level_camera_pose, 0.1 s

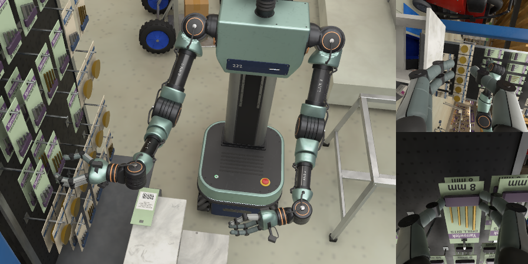R -412 1179 860, -99 0 12, -12 1 -99, 62, tips 0 -40 145, 12 39 147, -12 39 146. L 143 1371 761, -98 14 -15, -13 -99 -8, 28, tips 0 23 145, 12 -21 147, -12 -22 146. Camera 1741, 1 76 65, 100 -2 0
R397795465401500512488501401062t500500500i500500500m500500500 L536843440402514485487401492028t500500500i500500500m500500500

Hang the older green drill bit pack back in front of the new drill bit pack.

R397795465401500512488501401047t500503500i500497500m500498500 Li500499500
